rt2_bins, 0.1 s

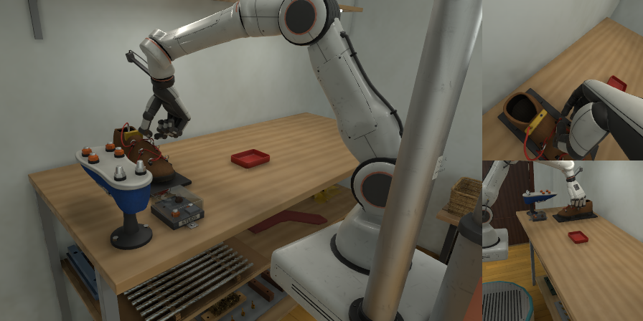R 704 245 107, 9 43 -90, 36 -86 -37, 5, tips 25 48 155, 25 86 156, 9 62 105, -14 57 94, -30 55 84. Base. Camera -253 597 445, 75 -55 -37, -58 -82 4

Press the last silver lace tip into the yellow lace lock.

0 126 127 126 132 124 140 247 128 128 128 128 128 128 128 128 128 128 128 128 128 128 128 128 128 128
